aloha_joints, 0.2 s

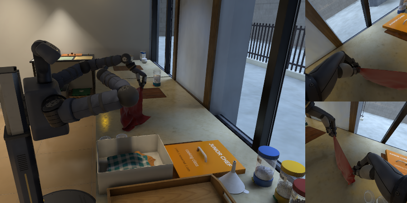R joints 108 34 -85 128 68 -85 118, 457 -15 222, 11 41 -91, 97 -24 1, 0, tips 13 46 125, 22 50 126, 4 51 127, -12 47 122, -28 49 109. L joints 102 36 -87 73 100 -64 16, 663 139 222, -10 -21 -97, -90 43 0, 0, tips 16 -47 124, 22 -56 127, 4 -45 125, -13 -47 122, -28 -48 110. Torso joints 560. Base. Camera -28 -1275 707, 45 82 -35, 88 -48 1
[1.777, 0.634, -1.511, 1.267, 1.741, -1.116, 0.280, 0.00, 0.016, -0.047, 0.124, 0.022, -0.056, 0.127, 0.004, -0.045, 0.125, -0.013, -0.047, 0.122, -0.028, -0.048, 0.110, 1.884, 0.590, -1.479, 2.232, 1.185, -1.487, 2.068, 0.00, 0.013, 0.046, 0.125, 0.022, 0.050, 0.126, 0.004, 0.051, 0.127, -0.012, 0.047, 0.122, -0.028, 0.049, 0.109, 0.560, 0.000, 0.000, 0.000]

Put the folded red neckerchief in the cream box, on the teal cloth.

[1.751, 0.686, -1.508, 1.321, 1.742, -1.101, 0.259, 0.00, 0.016, -0.063, 0.118, 0.020, -0.043, 0.122, 0.004, -0.043, 0.124, -0.013, -0.048, 0.122, -0.028, -0.049, 0.110, 1.868, 0.561, -1.509, 2.262, 1.138, -1.472, 2.137, 0.00, 0.016, 0.063, 0.118, 0.020, 0.042, 0.122, 0.005, 0.044, 0.123, -0.012, 0.047, 0.122, -0.028, 0.049, 0.109, 0.561, 0.000, 0.000, 0.000]
